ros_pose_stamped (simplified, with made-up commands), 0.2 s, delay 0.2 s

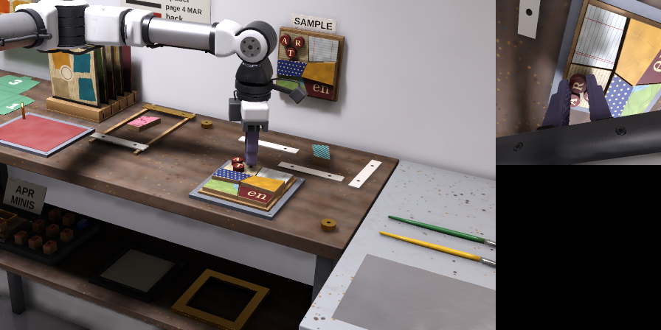R 733 -280 46, 0 -1 -100, -79 -62 1, 21. Camera -239 -882 592, 76 48 -44, 55 -83 5
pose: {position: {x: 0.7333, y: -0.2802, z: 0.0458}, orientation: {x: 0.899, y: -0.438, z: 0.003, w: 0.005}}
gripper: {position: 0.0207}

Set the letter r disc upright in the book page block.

pose: {position: {x: 0.7333, y: -0.2799, z: 0.0372}, orientation: {x: 0.899, y: -0.438, z: 0.006, w: 0.008}}
gripper: {position: 0.0000}
